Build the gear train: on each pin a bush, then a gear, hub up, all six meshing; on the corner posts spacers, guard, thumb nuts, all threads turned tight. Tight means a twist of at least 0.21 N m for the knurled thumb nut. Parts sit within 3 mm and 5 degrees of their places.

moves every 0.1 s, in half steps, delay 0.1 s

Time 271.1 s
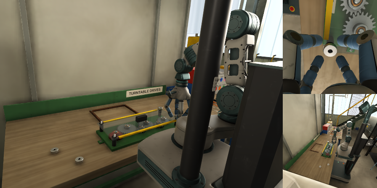C517 R554591461500600500494500600046t500467657i532500657m500532657r468500657e588482415

R500500500500386500500
R500500500500386500500
R500500500500386500500
R500500500500386500500
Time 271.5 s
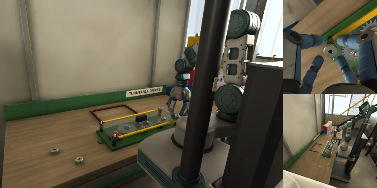C517 R554591461500600500423500564046t500467657i532500657m500532657r467500657e588481415

R499500502500384500500
R500500500500384500500
R500500500501386498500
R500500500501386498500
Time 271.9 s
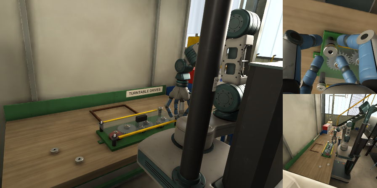C517 R554591461500600500401500487046t500467657i532500657m500532657r467500657e589481416

R500500500500386500500e495502497
R500500500500386500500
R501500496500386500500t500504500i496500500m500496500r504500500
R497500500500384500500t500504498i495500498m500495498r506500498
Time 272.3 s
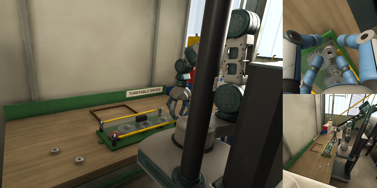C517 R555591461500600500442500419046t500467657i532500657m500532657r467500657e588481416

R500500503500384500500t500504500i496500500m500496500r504500500
R500498500500386500500t500504499i493500498m500493498r507500498
R501500498500394500500t500500501i500500501m500500501r500500501
R500500500500430500500t500504499i494500498m500494498r507500498
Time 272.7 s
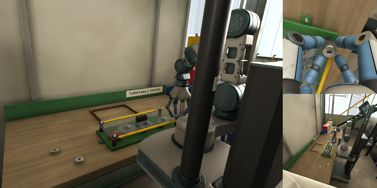C517 R554591461500600499519499402035t500473657i526500656m500527656r474500656e588481417

Rt500499501i503500501m500502501r497500501
Ri502500501m500502501
hold
Rr498500501
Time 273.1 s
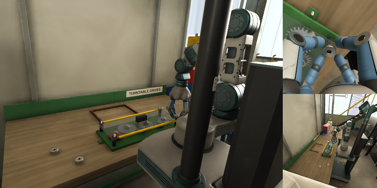C517 R554591461500600500540500408036t500472657i527500657m500527657r473500657e589481417

R500502500t500505500i496500501m500496501r504500501
R497502500501502498500r504500500
R497502500501504498500t500505500r505500500e496504495
Rt500505500i494500500m500494500r506500500e496504492
R501500498502528501500t500505500i494500500m500494500
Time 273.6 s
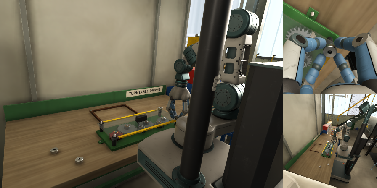C517 R554591461501600500538500408028t500477658i524500658m500524658r475500658e588481417

R500500500502570501500t500503500i494500500m500494500r505500500
R500500500499602502500t500502499i498500499m500497499r502500499
R500500500499614502500t500507496i490500494m500489494r511500494
R500502500500616500500t500513493i481500489m500481489r519500490
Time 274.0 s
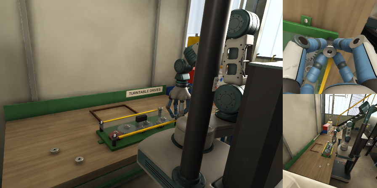C517 R554591461500600500497500400024t500478658i521500659m500521659r478500658e588481416

R500500500500616500500t500516492i477500487m500476487r524500487
R500500500500616500500m500477487
R500500500500614500500
R500498500500614500500r522500488e496504492
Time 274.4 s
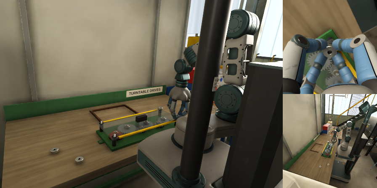C517 R554592461500600500424500435021t500480657i520500657m500520657r479500657e588481416

R500498500500616500500
R500498500500616500500
R502500501500614500500
R500500500500616500500
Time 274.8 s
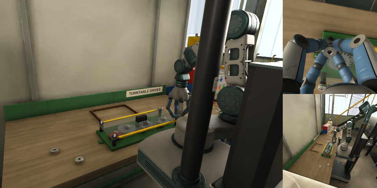C517 R554592461500600500401500511021t500480657i520500657m500520657r479500657e587482415

R500498500500616500500e496504492
R502498501500616500500
R500500500502614501500
R500500500502614501500
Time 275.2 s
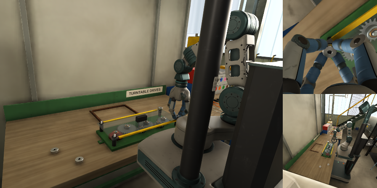C517 R554592461501600500440500580021t500480657i520500657m500520657r479500657e586483414

R502498501500616500500
R500500500500616500500
R500500500500616500500
R500498500502614501500
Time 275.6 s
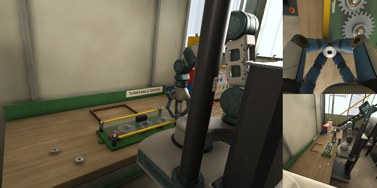C517 R554592461501600500518500598021t500480657i520500657m500520657r479500657e586483414

R500500500502614501500
R500500500502616501500
R500498500500616500500
R500500500500614500500
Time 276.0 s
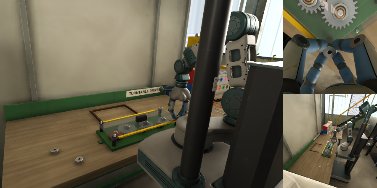C517 R554592461500600500585499553021t500480657i520500657m500520657r479500657e585483413

R500500500500614500500
R500498500502616501500e503496502
R500500500502616501500
R500500500500590500500t500507497i489500495m500488495r512500495
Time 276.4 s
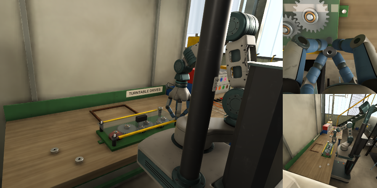C517 R554592461500600500597500474021t500480657i520500657m500520657r480500657e585483413

R500498500500544500500t500499500i501500500m500500501r501500500
Rt500498500i502500500m500502500r498500500
R500500500500498500500t500496500i504500500m500504500r496500500
R500500500500472500500t500490500i510500500m500511499r490500500
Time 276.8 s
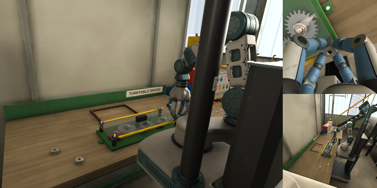C517 R554592461500600500579500439025t500478658i522500658m500522658r478500658e585483413

R500500500500430500500t500489500i511500500m500512499r488500499
R500500500500398500500t500492500i508500500m500508500r492500500
R500500500500386500500t500497500
R500500500500384500500
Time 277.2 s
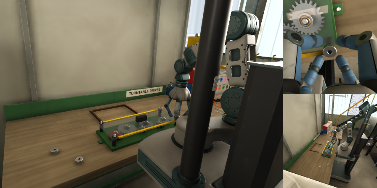C517 R554592461500600500597500477046t500468657i532500658m500532657r468500657e586483414

R500500500500384500500
R500500500500384500500e502500501
R500500500500386500500
R500498500500386497500
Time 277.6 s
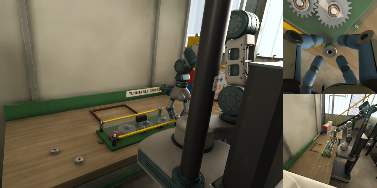C517 R554592461500600500583500556047t500467657i532500657m500533658r467500658e587482415

R500500500500386497500
R500500500498384499500
R500500500500384500500
R500500500500386500500
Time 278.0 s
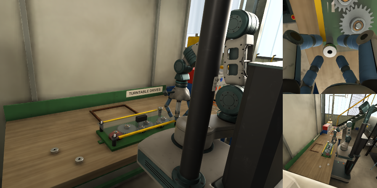C517 R554592461500600500515500599047t500467657i532500657m500533658r467500658e587481416

R499500502500386500500
R500500500498384499500
R500500500500384500500
R500500500500386500500
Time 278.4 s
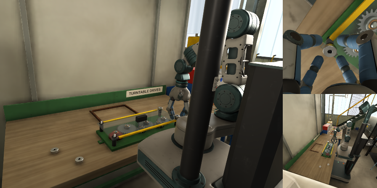C517 R554592461500600500438500578047t500467657i532500657m500533658r467500658e588481417

R500500500500386500500
R500500500500386497500e495502497
R500500500501384498500
R500500497500384500500
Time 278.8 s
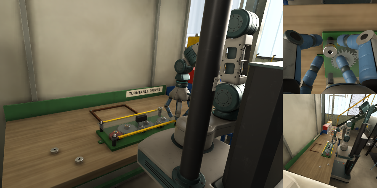C517 R554592462500600500400500508047t500467657i532500657m500533658r467500658e588481417

R499500502500384500500
R499500502500386500500t500505500i495500500m500494500r505500500
R500498500500386500500e496502495
R501500498501386498500t500505500i495500500r505500500
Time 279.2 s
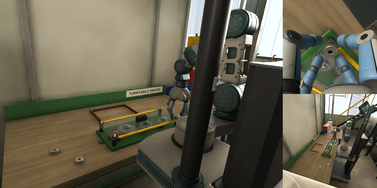C517 R554592461500600500427500432045t500468657i532500657m500532658r468500658e588481417

R501500498501386498500t500504499i494500498m500493498r506500498
R499500502500384500500t500501500i499500500m500498500r501500500
R499500502500384500500m500501500r501500500
R501500498500410500500m500502501
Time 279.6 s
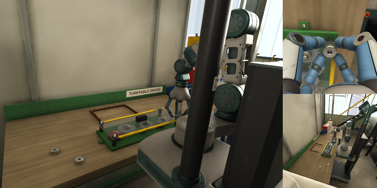C517 R554592461500600500500500400032t500474657i526500657m500525657r474500657e588481417

R500500500500454500500m500502500
hold
hold
hold
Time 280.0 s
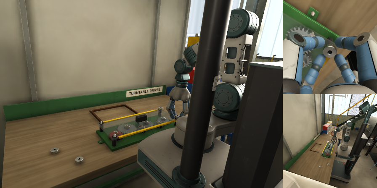C517 R554592461500600500540500408035t500473657i527500657m500527658r473500657e588481417

Rt500505500i495500500m500495500r505500500
R498498499500502500500
R498498499500504500500t500505500m500495500r505500500
R500498500500512500500t500505500i495500500m500495500r505500500
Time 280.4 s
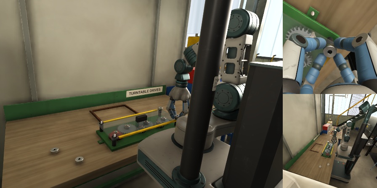C517 R554591461500600500539500408028t500477658i523500657m500523657r477500657e588481417

R500500500500548500500t500501500i495500500m500495500r505500500
R500500500500588500500t500501500i499500500m500499500r501500500
R501502498500610500500t500506497i491500496m500491496r509500496
R500502500500616500500t500512494i483500491m500483491r517500491e496506495
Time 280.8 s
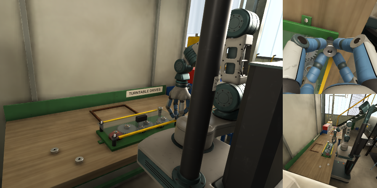C517 R554591461500600500498500400025t500478658i522500658m500522658r479500658e588481417

R500500500500616500500t500516492i477500487m500477487r523500487
R500500500500616500500
R500500500500616500500i479500488m500479488
R500498500500616500500t500514493
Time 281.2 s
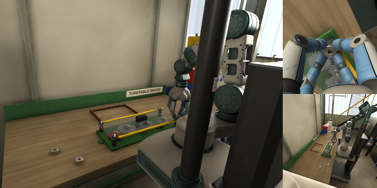C517 R554592461500600500425500434021t500480657i520500657m500520657r480500657e588481416

R500500500500614500500
R500500500500614500500e496504492
R500498500500616500500
R500498497502616501500
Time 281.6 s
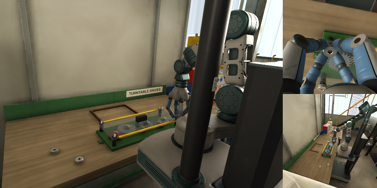C517 R554592461501600500401501510021t500480657i520500657m500520657r480500657e587482416

R500500500500614500500
R500498500500614500500
R500500500500616500500
R500500500502616501500e494504488
